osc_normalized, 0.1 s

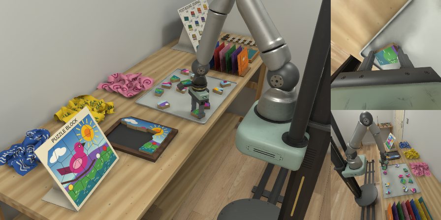R 373 7 828, 0 0 -100, 78 -62 0, 57. Base. Camera -132 1209 1651, 41 -74 -53, -87 -49 1

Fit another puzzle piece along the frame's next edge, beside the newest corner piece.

[0.003, 0.009, 0.049, 0.000, 0.000, -0.006, 0.01, 0.000, 0.000, 0.000]
